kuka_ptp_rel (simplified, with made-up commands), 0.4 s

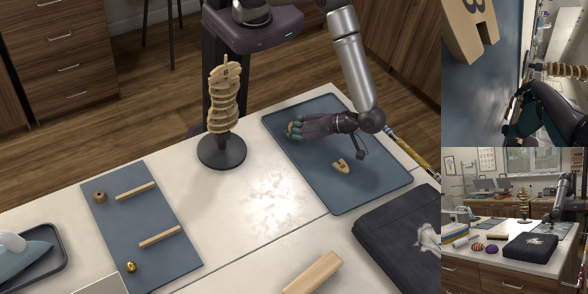R joints -4 67 -7 66 151 -100 -97, 473 -96 897, -81 6 -59, -8 -100 1, 45, tips 15 5 124, 15 88 125, 6 43 74, -10 40 66, -22 40 58. Torso joints 714. Base. Camera 1192 -831 1950, -56 35 -75, 52 85 1

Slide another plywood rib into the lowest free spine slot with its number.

PTP_REL {A1 -0.71, A2 -3.95, A3 0.23, A4 2.76, A5 -1.88, A6 0.22, A7 -1.35}
GRIP(41.1)
SET_thumb({thumb_x 0.0, thumb_y 2.6, thumb_z 0.1})
SET_index({index_x 0.0, index_y -2.1, index_z 0.0})
SET_little({little_x 0.8, little_y -0.1, little_z 1.7})
